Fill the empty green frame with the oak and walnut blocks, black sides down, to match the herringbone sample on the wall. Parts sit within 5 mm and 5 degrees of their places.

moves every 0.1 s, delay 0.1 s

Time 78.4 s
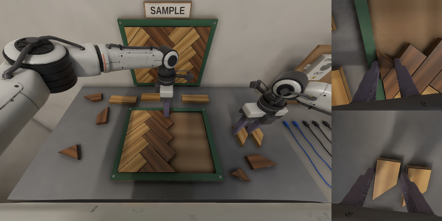C551 R588619315500600500600500508058e633543256 L503615339500599490499490401033e443531304 E500552

hold
R500500500500500500490
R500498500500500500490 L500499501
R500487500500500500490 L499489502503500500500e496486499
R499475501 L495479504506500500519e487479498
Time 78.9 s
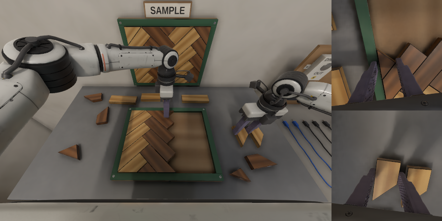C551 R588618315500600500600500508049e633543256 L503614339500600491499491400040e443528304 E500552

R492468502 L481480509507500500500e478482498
R484468504500497500500 L466488516505501500500
R480479506500485500500 L454496521502501500500
R478491507499472500500 L449500522501501500500
R468498509499463500500e485501527 L448501522500501500500e470502494
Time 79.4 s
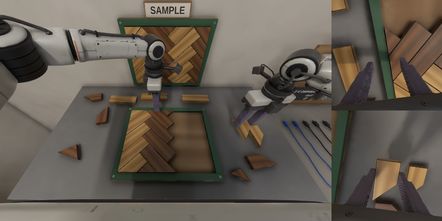C551 R582605317500600500598500517048e632541260 L490607346500600500498500400059e431523302 E500552

R457500512500458500500e479501534 L447501522e474502494
R452501514501456500500 L447502523500501500500e478502494
R451501514500456501500 L447504522500502501500
R451500514500457501500 L449506522
R452501513501457501500 L452509521
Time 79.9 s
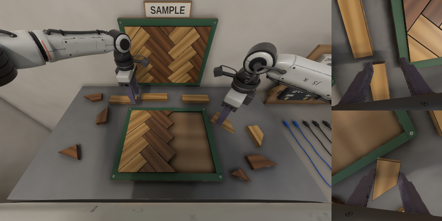C551 R559604323500600499557500582048e619542279 L461608358500600500495500400059e417525299 E500552

R457501512501456501500 L461508517
R462501511500456500500 L473507511
R467501509500458500500 L487503506500501500500
R469501509501460501500
R461504511501464501500 L501500500
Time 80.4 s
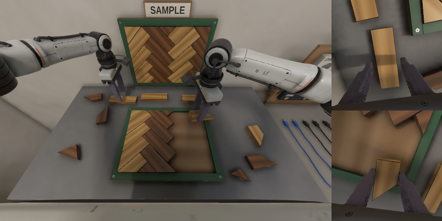C551 R536605329501600499478501598048e601543293 L442612366500600499494499400059e413530298 E500552

R453507513500469500500
R458507512500476500500
R471506508501483501500
R486503504501491501500
hold
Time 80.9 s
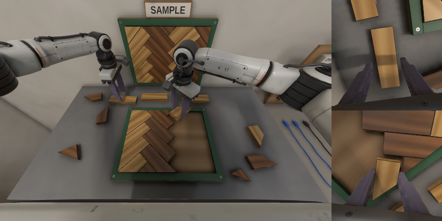C551 R516608335500600500432501573048e582543300 L443612366500600500494500400059e414530298 E500552

hold
hold
R500504500
R499507500 L500501500
R499509500 L500505500
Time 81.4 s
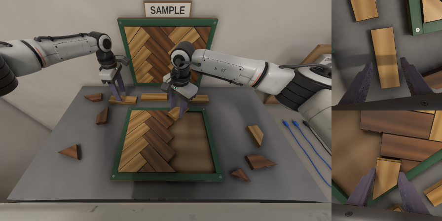C551 R515609336500600500430500571048e581544301 L443612366500600500494500400059e413530298 E500552

R500510500 L501510500
R499510501502500502500 L501513500e502504500
R499509501505500504500 L501513500501500500500e502503502
R499507500505500505500 L500510500
R499504500504500504510 L500506500500500500460
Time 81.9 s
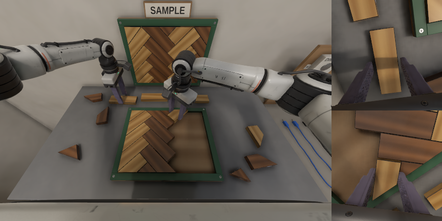C551 R514615336496600504430494571048e583547300 L443618366500600500494500400059e414532299 E500552

R499501500502500502506 L500503500500500500460
R500501500 L500501500500500500460
hold
hold
L500500500500500500490
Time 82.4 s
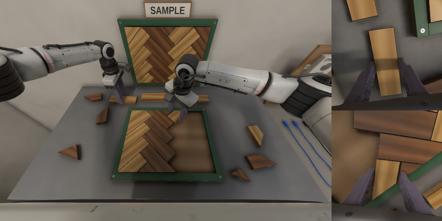C551 R514615336494600507430490571054e586548299 L443619366500600500494500400049e414533299 E500552

L500498500500500500490
R498500502 L500487500500500500490
R497498503 L502474499
R500487500498500498500 L509467496
R506477497496500496500 L518468490500499500500
R520478490495500496500 L531479484500491500500e503482500
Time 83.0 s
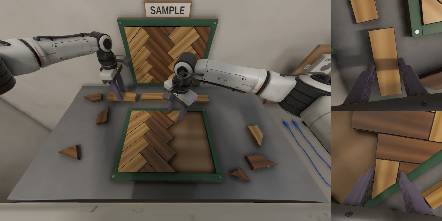C551 R514613336495600506430492571054e584547299 L444610365500600501494501400048e413528298 E500552

R535484483496500496500 L542492478499484500500
R547490478 L551499474499482500500
R553494476 L554500473500483500500
R555496474499500500500 L554500472500483499500e520493506
R555496474 L554500472499483499500e525492506
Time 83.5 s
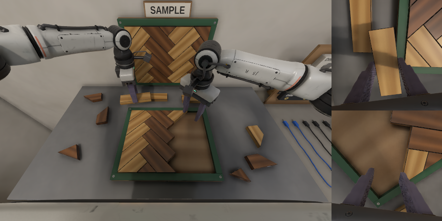C551 R533605327500600501430499571054e601542293 L468604353499600501520501402048e418522299 E500552

R555496474 L554500472499483500500e530493506
R555496474 L554501472500483500500e532497506
R554495474 L553501473500480499500e532496504
R554495474 L552502473500478499500
R554496475 L551504473500482500500
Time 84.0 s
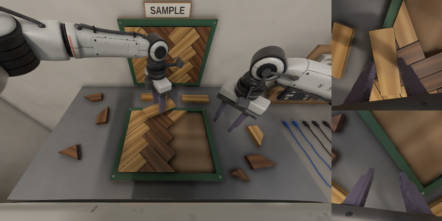C551 R566602312499600501430499571054e630539265 L500605337500600500556501417048e438519302 E500552

R552496476 L550507474500488500500
R541497480 L541507480500492499500e533505499
R528497486 L528506486500495499500e523502498
R514498493 L513503493500497499500
L504501498
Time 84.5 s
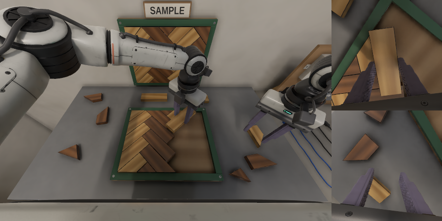C551 R588600301499600501430499571054e638535244 L522609325499600500570501429048e453521302 E500552

hold
hold
R501500500 L500503500
L500507500
L500510500
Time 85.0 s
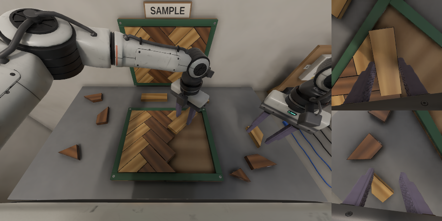C551 R589600301500600500430500571054e638535244 L522609325500600500570500429048e454521302 E500552

L500510500
L499509500502500502500
L498508501504500504500
L499506501505500505500
L499504500504500504510
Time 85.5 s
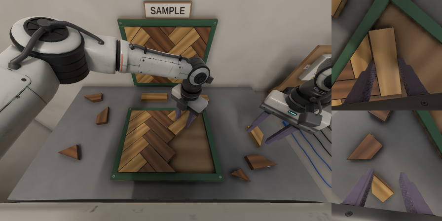C551 R589600301500600500430500571054e638535244 L522615325497600503570504429048e456523302 E500552

L499502501503500503506
L499501501501500501500
hold
R498501503500501500505
R492502512500504500500 L499500501
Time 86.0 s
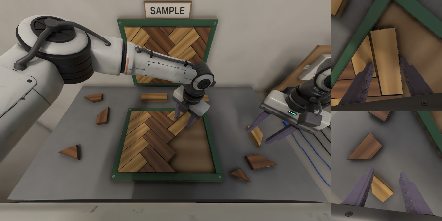C551 R589600301500600500430500571054e638535244 L521616326493599507570510429054e458523301 E500552

R485503523500508500500 L497498502
R476505537500512500500 L497488501497500498500
R469507547500515500500e476507553 L495478499495500495500e483487501
R466507551500517500500e470505554 L481479495495500495500e468486502
R465506552501517500500 L465484490496500496500e454486501
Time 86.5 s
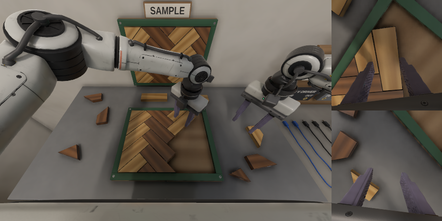C551 R577603319500600499446501584059e627539269 L519609326497600503570504429054e450518302 E500552

R465506552501517500500 L452490488
R465507551501518500500 L445495487
R466508551501521500500 L442497487
R467508551501523500500 L441497486e446491485
R467509551502519499500 L441497486e447491480
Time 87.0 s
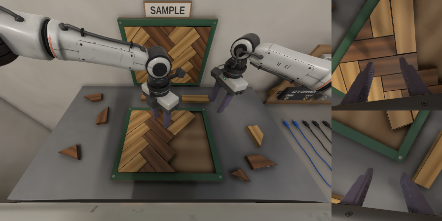C551 R560606345500600499476501597059e608541288 L494605320500600501570500429054e425514300 E500552

R468511549502513499500 L441497486e447495476
R474510539502508500500 L441497487e448498472
R482508528502506500500 L441496487e450500467
R492504516 L442496486e453503463
R498501506 L442497486e454506458
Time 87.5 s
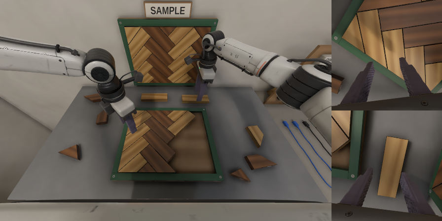C551 R545612367500600499500501600059e580542301 L462603312501600500570500429054e396511285 E500552

L441497486e456511453
L441497487e461514450
L442497487e466520449
L445497487e472525450
L455498489
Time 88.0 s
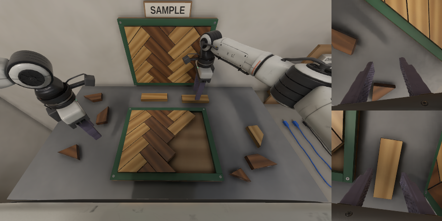C551 R544612368500600500500500600059e578542302 L428601304501600500570500429054e370522252 E500552

L467499493
L482499498
L494499500
hold
L500500500
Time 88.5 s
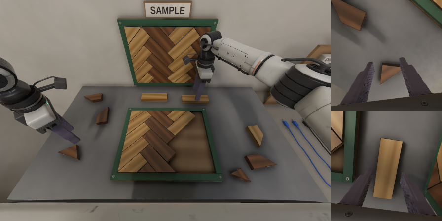C551 R544612368500600500500500600059e578542302 L416600301500600500570500429054e367526245 E500552

R500501500
R500505500
R500510500
R500513500
R500513500
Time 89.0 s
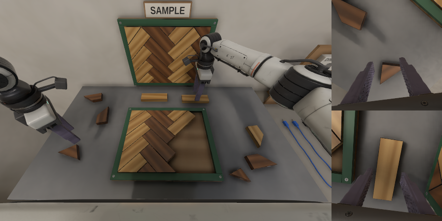C551 R544614368500600500500500600059e578543302 L416600301500600500570500429054e367526245 E500552

R500511500
R500507500500501500460
R500503500500501500460
R500501500500500500460
hold
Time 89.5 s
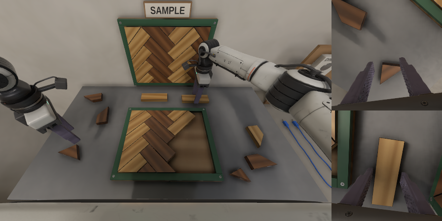C551 R544619368500600500501500600059e577545301 L416600301500600500570500429054e367526245 E500552

hold
R500500500500500500460
R500500500500500500490
R500500500500500500490
R500497500500500500490
R500486499
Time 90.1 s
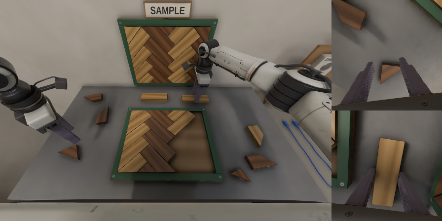C551 R544619368500600500501500600049e577545301 L416600301500600500570500429054e367526245 E500552

R499474497
R497467490
R493468480500498500500
R487479466499488500500
R483493453499478500500
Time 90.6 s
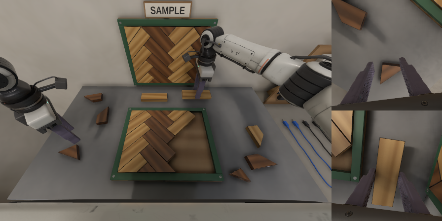C551 R542606364500600501499499600049e584540301 L416600301500600500570500429054e367526245 E500552

R480500446499475500500
R479501442498476500500
R479502441498474500500
R479503442498472501500
R479506443499476501500
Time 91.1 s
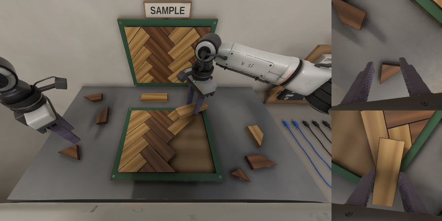C551 R531605332500600501451499587049e597542295 L416600301500600500570500429054e367526245 E500552

R479508445499483500500
R483508455498488500500
R488507468498492500500
R494505483499496500500
hold
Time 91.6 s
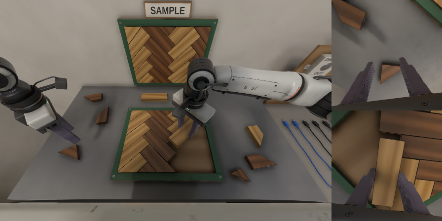C551 R522608308500600500430500572049e596545295 L416600301500600500570500429054e367526245 E500552

hold
R499500500
hold
hold
R500503501
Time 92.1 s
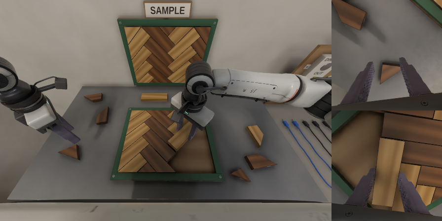C551 R522609308500600500430500571049e595545295 L416600301500600500570500429054e367526245 E500552

R500507501
R500509500
R500510500500500501500
R499509500502500503500
R498508500505500505500
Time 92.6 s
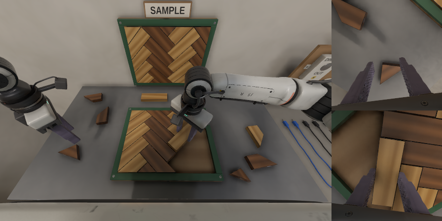C551 R522613308499600500430499571049e597548294 L416600301500600500570500429054e367526245 E500552

R499507499505500505500
R500505499504500504510
R500502499502500502506
hold
hold
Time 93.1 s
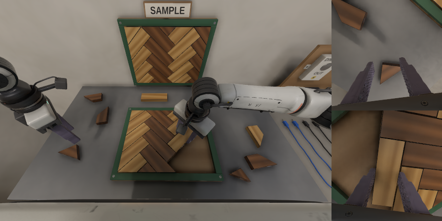C551 R521616308492599507430490571049e600549292 L416600301500600500570500429054e367526245 E500552

hold
hold
L501500502500500500504
R498500502 L506502513500503500500
R497498503 L512504526500506500500
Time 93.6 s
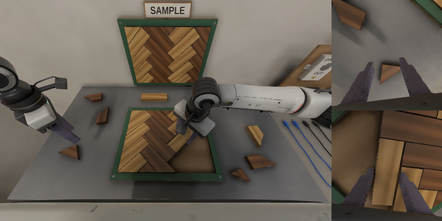C551 R521616308492599507430490571055e600549292 L416600302500600500570500429054e367525245 E500552

R500488503498500497500 L519507540500510500500
R505478502495502495504 L524508550500512500500e527485553
R513480506495512495500 L526508555500513500500e532488553
R522488511496523497500 L527508555501514500500e535495549
R532495517498534499500 L528509555501516499500e538500545
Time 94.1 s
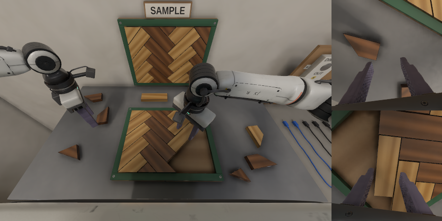C551 R524608310499600501439498580059e599545293 L428605327499600499553499415058e383519275 E500552

R539499521499541499500 L527510556501518499500
R542502523499544500500 L526511555501515500500
R542501524500545500500 L525512552502510500500
R540501522500545499500 L520511542502507500500
R535501519500544499500 L513508530502505500500
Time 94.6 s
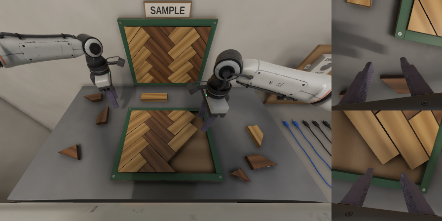C551 R544608321500600499507501600059e610545286 L441610353500600499531499405058e403523292 E500552

R529501516501542500500 L506504516
R527502515501541500500 L501501505501501500500
R535505520500538499500e510497491
R543508525500534499500
R538509522501527500500 L500500501
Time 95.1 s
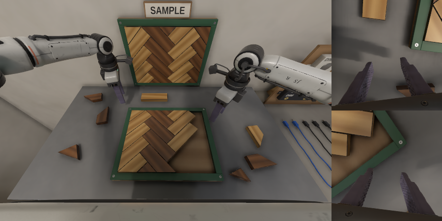C551 R562609331500600499576501565059e617544280 L445612361500600500526500404058e411527297 E500552

R526508514501519500500
R513504507500510499500
hold
R500500500
hold
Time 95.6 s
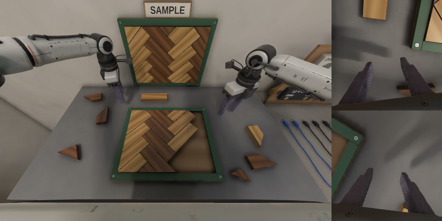C551 R575612338500600499592500538059e619544278 L445612362500600500527500404058e411527297 E500552

B500500499
B500500490
B500500473
R501500500 L502500500 B500500456
R502500499 B500500444
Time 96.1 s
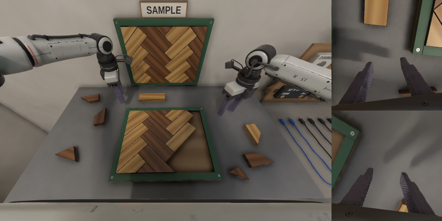C551 R575612338500600500592500539059e620544278 L445612362500600500527500404058e411527297 E500552

B500500440
L500499500 B500500443
B500500453
B500500469
R499500501 B500500487
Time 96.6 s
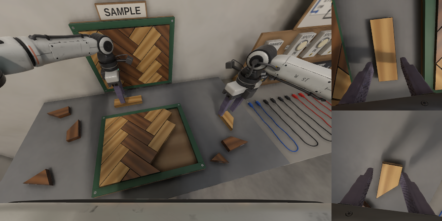C551 R575612338500600500592500539059e619544278 L445612362500600500527500404058e411527297 E500552

R498500501 L497501500
L498501500
hold
hold
hold
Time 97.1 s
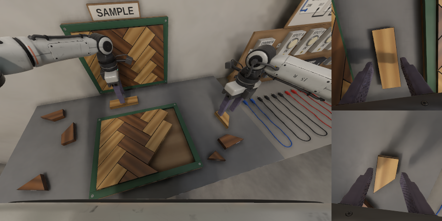C551 R575612338500600500592500539059e619544278 L445612362500600500527500404058e411527297 E500552

hold
L500505499
L500511499
L500513499
L500512500
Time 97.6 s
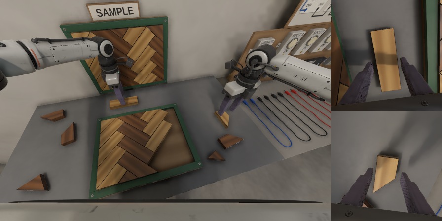C551 R575612338500600500592500539059e619544278 L445616361500600500527500404058e411529297 E500552

L500510500
L500507500500500500460
L500503500500500500460
L500501500500500500460
L500500500
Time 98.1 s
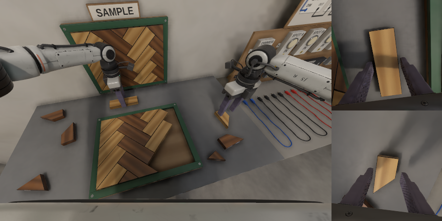C551 R575612338500600500592500539059e619544278 L445619361500600500527500404058e411531297 E500552

L500500500500500500460
L500499500500500500490
L500497500500500500490
L501487497500500500490
L502475493
L506467489e491480494
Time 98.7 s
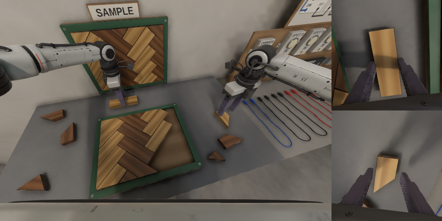C551 R575612338500600500592500539059e619544278 L445615360500600500526500404048e409528296 E500552

L512468486500499500500e493479494
L521480477500492500500e494484495
L528492468499485500500e495487495
L534498460499483500500e499487497
L538500455499484499500
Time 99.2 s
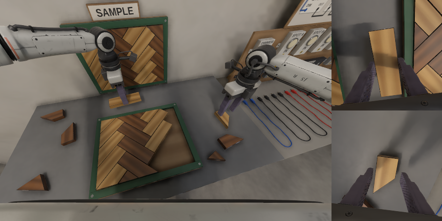C551 R575612338500600500592500539059e619544278 L454604350500600501538501407048e406520294 E500552

L539501453499485499500
L538500453499485499500
L538501454499484500500e513490504
L539501454499484500500e519489506
L539501454499481500500e523489507
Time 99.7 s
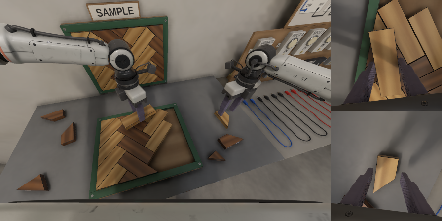C551 R575612338500600500592500539059e619544278 L475604325500600501564501423048e410515294 E500552

L538502454500479499500
L537504454500483499500
L535507456499489500500
L529507466499492500500
L520506476499495499500
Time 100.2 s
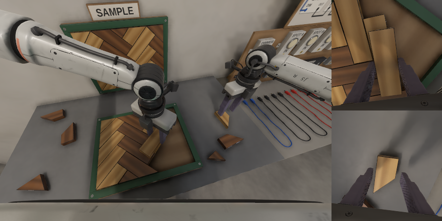C551 R575612338500600500592500539059e619544278 L495607300499600501584501446048e426511299 E500552

L510503487499497499500
L503501496
hold
hold
L500503501
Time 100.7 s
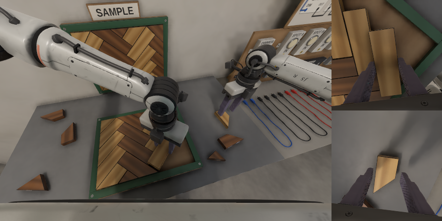C551 R575612338500600500592500539059e619544278 L501608293500600500587500450048e432512300 E500552

R500501500 L501507501e504501501
R499506500 L501509500500501500500e505502501
R498511500 L500509500
R498513500 L499510499502500503500
R499512500 L498509498503500505500
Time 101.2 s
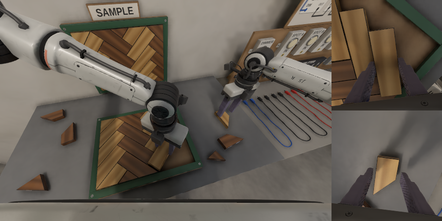C551 R574614338500600500592500539059e619545278 L501612293500600500586500450048e433513301 E500552

R501510500 L499506498504500506500
R501507500500500500460 L499504499503500505510
R500503500500500500460 L499502500502500503506
R500501500500500500460
R500500500500500500460
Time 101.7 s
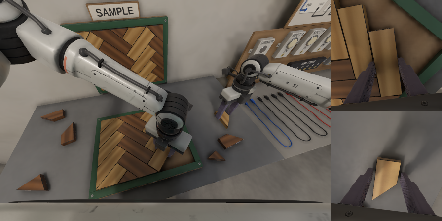C551 R574619338500600499592500539055e618547278 L500615292491599505586510450052e441513301 E500552

R500500500500501500490
R500500500500501500490
R500498500500500500490
R500488500 L498500501
R499476499 L496498501
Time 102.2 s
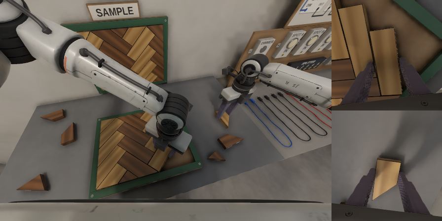C551 R574618338500600499592500538048e619546278 L500615292491599505586510450054e441513301 E500552

R494469495 L497488501498500497500
R487468489500501500500 L495478501497499494504
R476478481500509500500 L481480502497495494500
R467490473499517500500 L466488505497490495500e451493488
R460498467499519500500 L453495508498486497500e445495483
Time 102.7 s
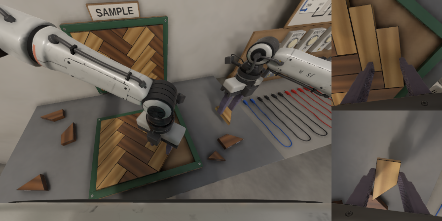C551 R568605333500600500595500533048e619543278 L496608293498600502588503453054e429510299 E500552

R457500464499519500500 L444499509500484499500e443498478
R456501462499519500500 L441501509500484501500e445501474
R455501462499519500500 L441501510500484501500e448503469
R455501463500519500500 L440501510499484501500e449506464
R456501463500519501500 L440501510500484501500e452511460
